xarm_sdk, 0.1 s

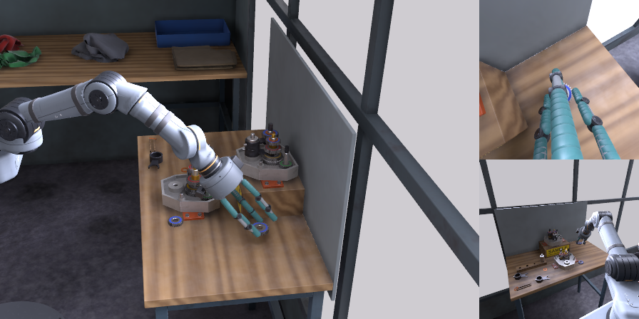R 811 -331 75, 63 -17 -76, 10 -95 30, 53. Base. Camera 519 -1633 1020, 15 86 -49, 99 -16 2
arm.set_servo_cartesian([811.4, -330.8, 75.2, 158.2, -35.3, 19.3])
arm.set_gripper_position(352)
base.move(0.0, 0.0, 0.0)

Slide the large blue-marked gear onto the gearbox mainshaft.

arm.set_servo_cartesian([783.7, -290.0, 92.2, 160.4, -35.7, 16.1])
arm.set_gripper_position(297)
